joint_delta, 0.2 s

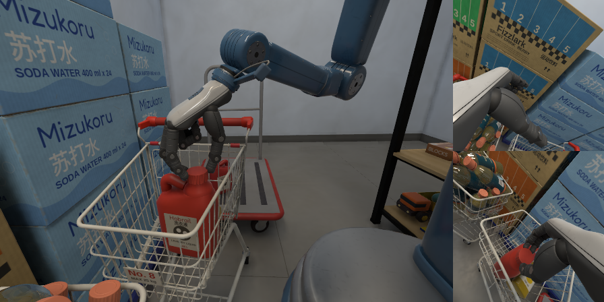R joints -3 21 -34 120 1 -71 24, 518 -75 608, -1 -1 -100, 95 30 -1, 39, tips 20 37 176, 33 98 178, 8 97 176, -14 61 80, -31 60 72. L joints -9 49 -6 142 26 -49 101, 594 204 957, 41 -80 -44, -88 -48 5, 136, tips 21 15 175, 30 -148 177, 6 -149 178, -18 -150 173, -40 -147 146. Torso joints 328. Camera 418 355 810, 7 -93 -35, -100 -6 -3

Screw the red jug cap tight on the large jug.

R490487504493473499520485t510533490i497481495m500488497r500500500l501499501 L501500500500500499500500i500500500m500500500
